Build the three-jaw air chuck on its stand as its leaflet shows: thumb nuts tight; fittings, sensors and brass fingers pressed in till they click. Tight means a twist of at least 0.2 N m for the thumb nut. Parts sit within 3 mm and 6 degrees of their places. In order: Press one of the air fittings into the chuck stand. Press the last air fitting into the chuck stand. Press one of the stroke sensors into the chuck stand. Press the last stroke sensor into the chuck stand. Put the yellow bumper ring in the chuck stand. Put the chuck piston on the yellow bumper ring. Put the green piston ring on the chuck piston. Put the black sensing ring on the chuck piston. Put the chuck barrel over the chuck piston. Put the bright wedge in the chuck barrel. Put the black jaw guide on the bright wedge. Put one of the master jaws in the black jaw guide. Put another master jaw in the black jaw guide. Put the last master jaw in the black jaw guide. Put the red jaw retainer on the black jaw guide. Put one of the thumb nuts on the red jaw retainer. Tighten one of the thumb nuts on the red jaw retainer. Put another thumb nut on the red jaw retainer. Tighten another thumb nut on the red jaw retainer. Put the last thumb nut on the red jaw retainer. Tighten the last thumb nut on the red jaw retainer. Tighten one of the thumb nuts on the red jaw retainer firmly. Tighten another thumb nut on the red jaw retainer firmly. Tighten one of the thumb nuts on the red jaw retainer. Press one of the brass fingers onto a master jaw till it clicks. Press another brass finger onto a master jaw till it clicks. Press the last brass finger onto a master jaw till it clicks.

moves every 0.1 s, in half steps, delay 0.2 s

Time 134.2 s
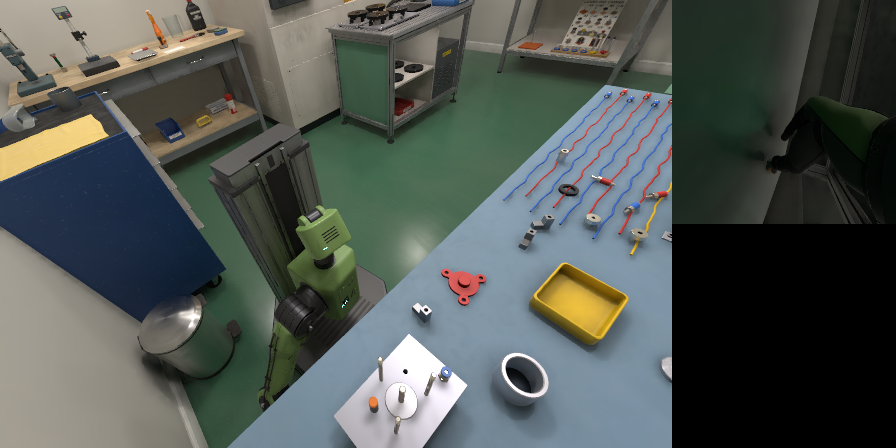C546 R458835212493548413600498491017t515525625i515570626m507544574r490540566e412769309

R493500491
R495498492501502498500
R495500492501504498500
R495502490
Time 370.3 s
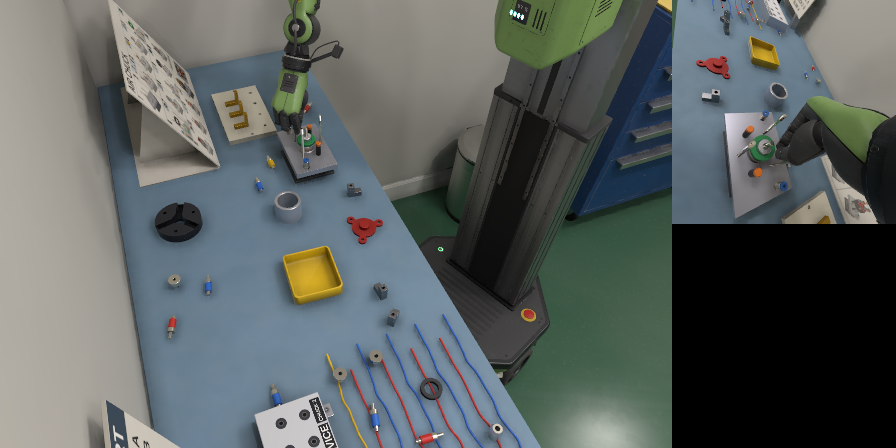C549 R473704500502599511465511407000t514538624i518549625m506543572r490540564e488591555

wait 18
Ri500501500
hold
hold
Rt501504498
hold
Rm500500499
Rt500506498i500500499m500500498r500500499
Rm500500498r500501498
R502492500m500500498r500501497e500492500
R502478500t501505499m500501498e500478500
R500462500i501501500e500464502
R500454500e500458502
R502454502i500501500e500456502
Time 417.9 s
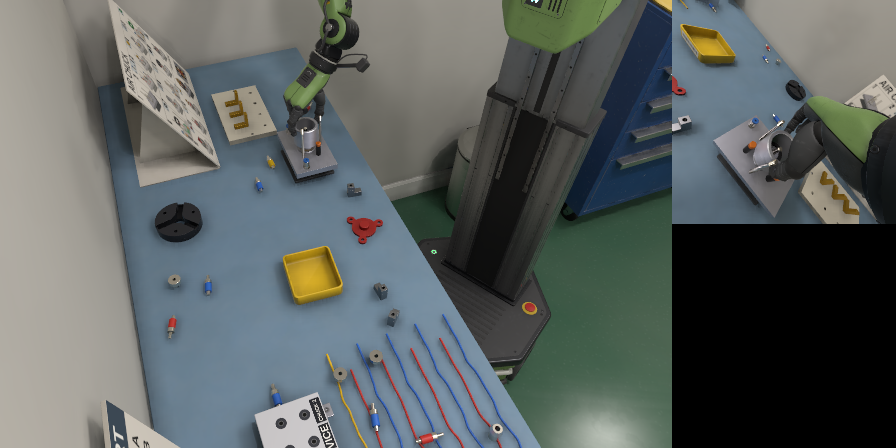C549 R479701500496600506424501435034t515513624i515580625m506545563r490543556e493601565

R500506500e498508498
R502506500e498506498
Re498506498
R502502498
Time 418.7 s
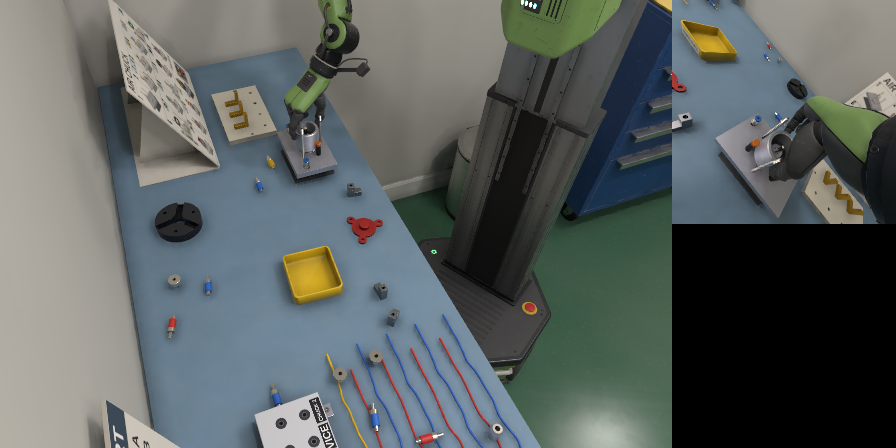C549 R479704500496600506424501435034t515513624i515580625m506545563r490543556e493603566

Rt501507500i501493500
Rt500499500i500501500
Rt500498500i500502500
Rt500497500i500503500
Rt500496500i500504500
Rt500494500i500506500m500499505r500498504
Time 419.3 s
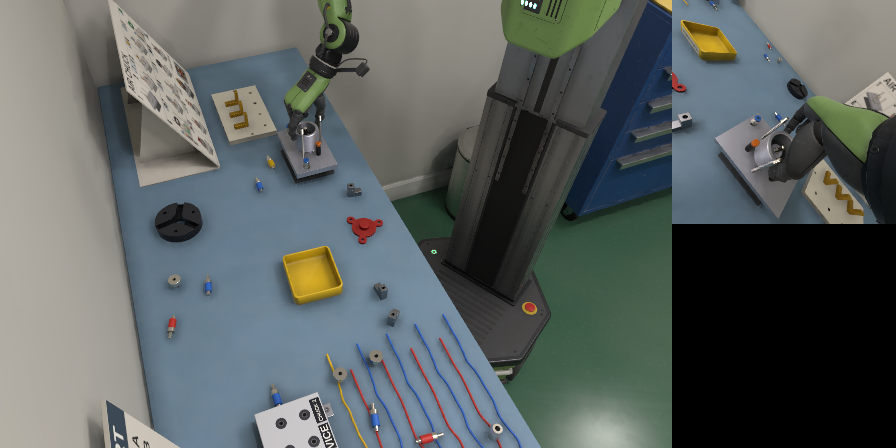C549 R479704500496600506424501435037t515511624i515582626m506545563r490543556e493603566

Rt500496500m500498507r500499505
Rm500498508r500499506
Rm500500506r500499506
Rm500501504r500499505
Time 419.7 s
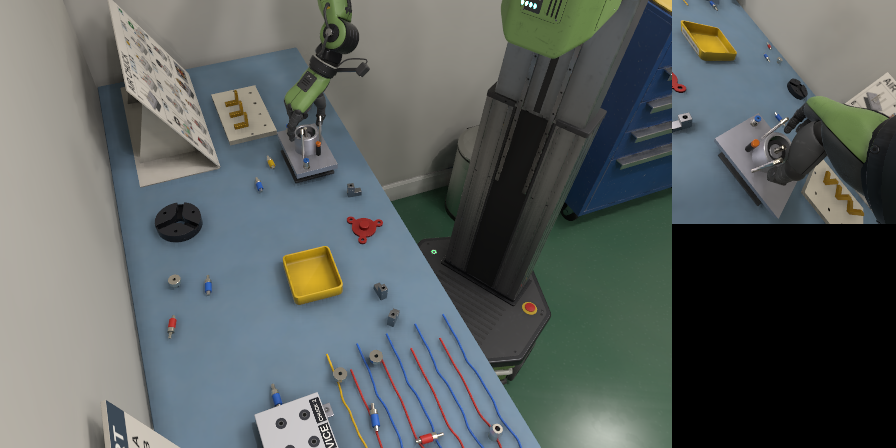C549 R479704500496600506424501435045t515506624i515588626m506543568r490542560e493603566

Rr500499504
hold
Rm500500501
hold
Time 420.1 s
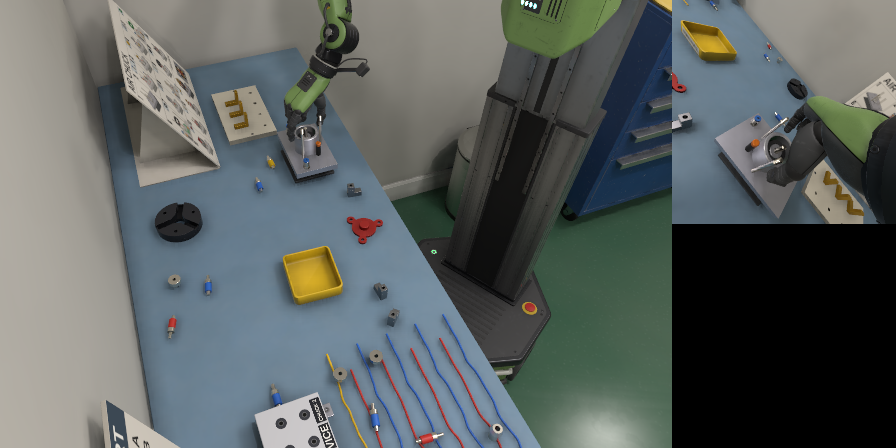C549 R479704500496600506424501435045t515505624i515588626m506544574r490540566e493603566

hold
R500496500
R500486500e496484496
R502470498e498468496
R502454500e496456494
R500442500e496450494
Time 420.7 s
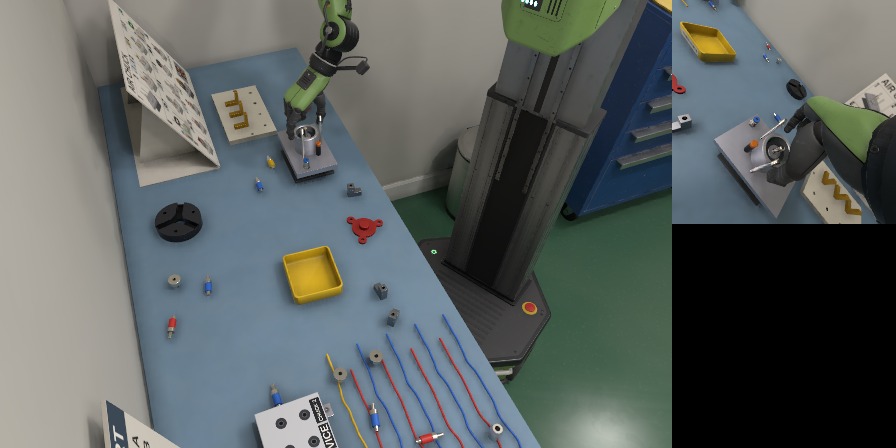C549 R479702500496600506424501435045t515505624i515588626m506544574r490540566e493602565

R500444502e496450496
R500448504e498454498
R500450504e500454500
R500454504e502456502
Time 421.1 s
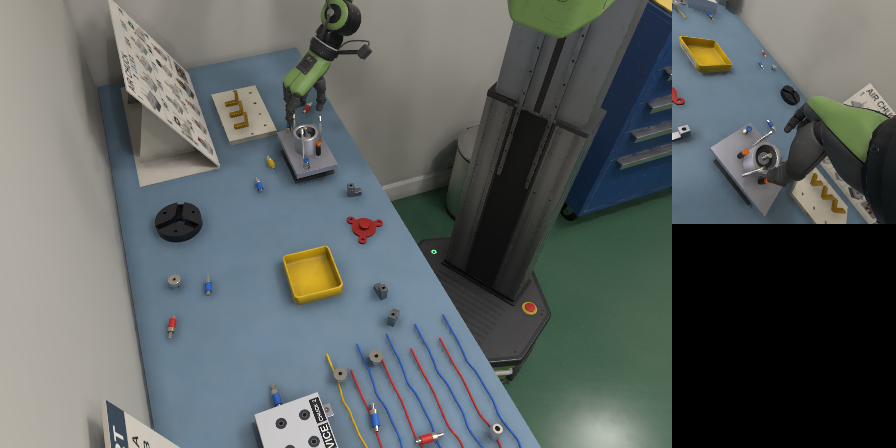C549 R479691499495600507424501436045t515505624i515588626m506544574r490540566e492592564

R500464504e506462508
R500480502
hold
hold
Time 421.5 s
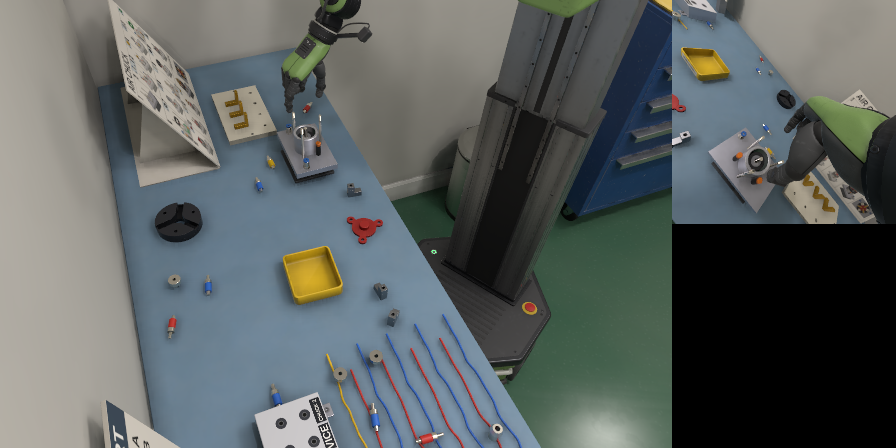C549 R479682500496600506424501435045t515505624i515588626m506544574r490540566e493582565

hold
hold
R480496502500502506500t500502500i500498500
R456492506500504512500t500510500i500490500
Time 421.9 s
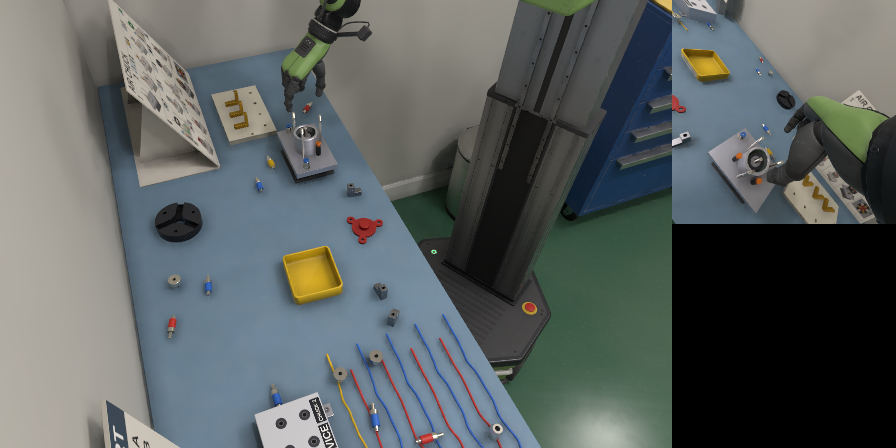C549 R479683499496600506424501435045t515505624i515588626m506544574r490540566e493582565

R432490512500508518500t500511500i500489500
R420490516500510524500t500511500i500489500
R410492520500512526500t500509500i500495500
R408494524502514526500t500502500i500495500
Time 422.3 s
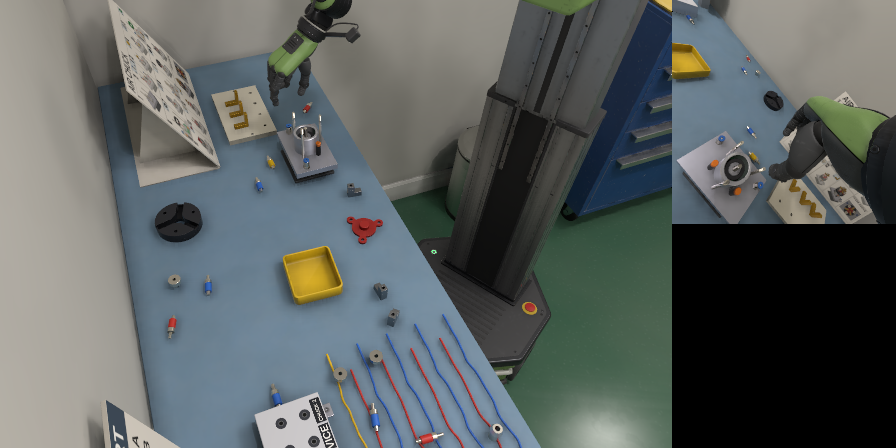C549 R468681501486599507422493438032t515514625i515579626m506544574r490540566e495584568

R406500528504516524500t500502500
R408510528506518522500i500496500
R416524522508518518500t501509498i501490498m500500498r500500498
R428538512508518512500t500503499i500497499m500500501r500499500
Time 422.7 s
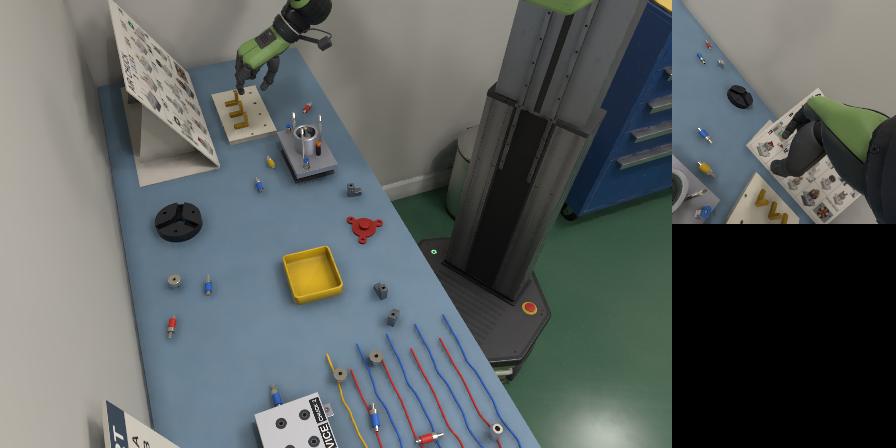C549 R448680507470595511418480446024t515519625i515573626m506543574r490540566e504599575

R446554492506516504500t500501500i500502500m500500501r500500501
R462562470506512496500t500497501m500500501r500500501
R480566446506506492500
R494564428506500488500
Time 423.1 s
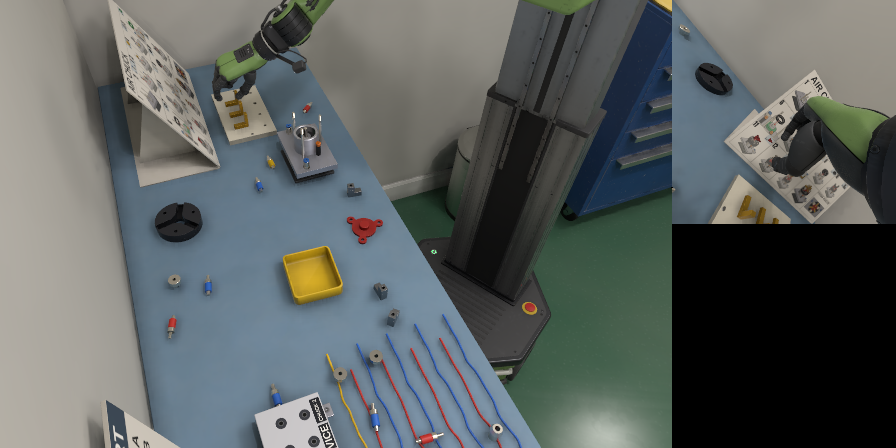C549 R435690509467592519413478456019t515523624i515571625m506543574r490540566e514625569

R506556418504496486500
R514548412502492486500
R518540408500490488500
R522534404500488488500
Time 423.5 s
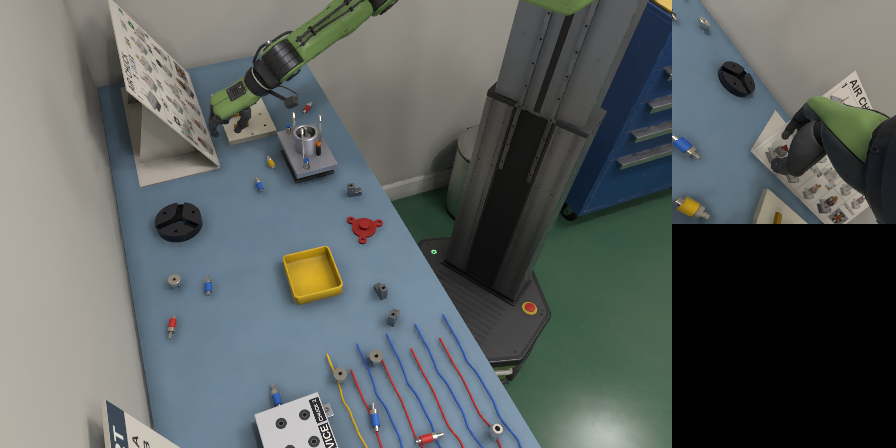C549 R434703494475594523412488455022t515521624i515572625m506543574r490540566e519644548

R524526404500486488500
R526522402500486490500
R530516400498484490500
R532510400498484492500
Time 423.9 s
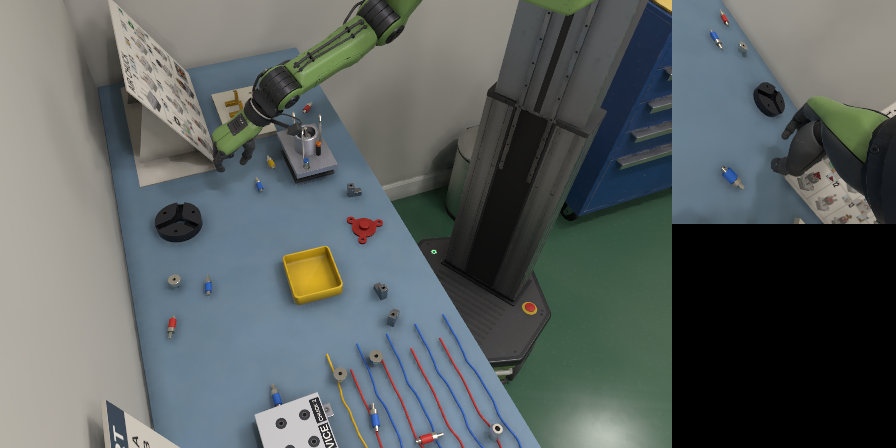C549 R439710474482596521415496447022t515521624i515572625m506543574r490540566e521651529

R532504400498482492500
R532500402498482492500
R534496402498482492500
R536492402498480494500
